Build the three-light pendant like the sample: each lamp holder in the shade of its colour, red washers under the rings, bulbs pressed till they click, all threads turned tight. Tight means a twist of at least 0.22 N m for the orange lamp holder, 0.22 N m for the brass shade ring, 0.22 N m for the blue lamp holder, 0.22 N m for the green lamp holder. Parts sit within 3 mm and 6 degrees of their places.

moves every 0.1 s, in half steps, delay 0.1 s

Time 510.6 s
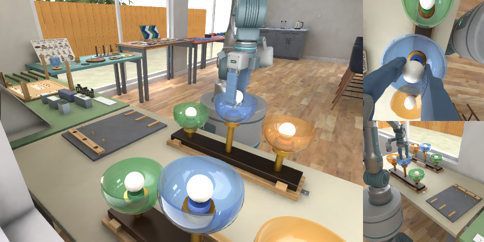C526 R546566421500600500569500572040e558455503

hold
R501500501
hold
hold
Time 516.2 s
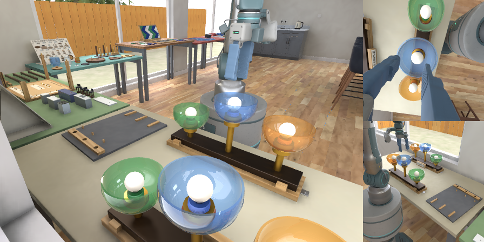C526 R546545421500600500570500572053e559454512

R501478501
R502488504
R502492504
hold
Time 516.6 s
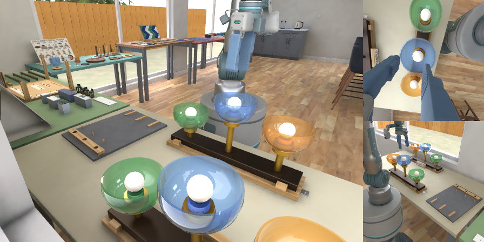C526 R546540421500600500570500572053e560454513

hold
R500496503
hold
hold
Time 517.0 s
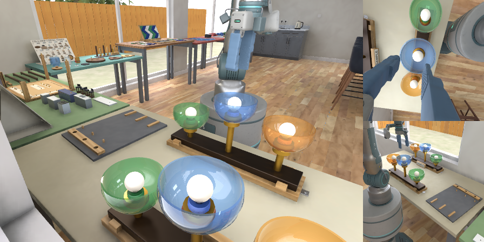C526 R545539421500600500570500572053e560454513

hold
hold
hold
hold
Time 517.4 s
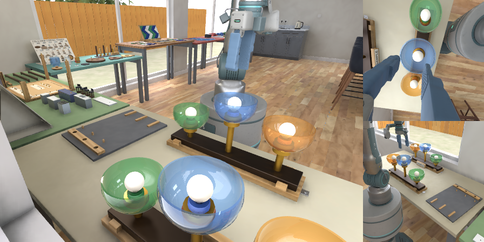C526 R545539421500600500570500572053e560454513

hold
hold
hold
hold
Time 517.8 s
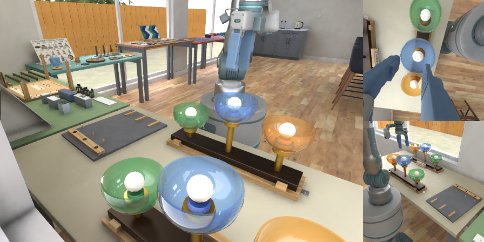C526 R545539421500600500570500572053e560454513

done
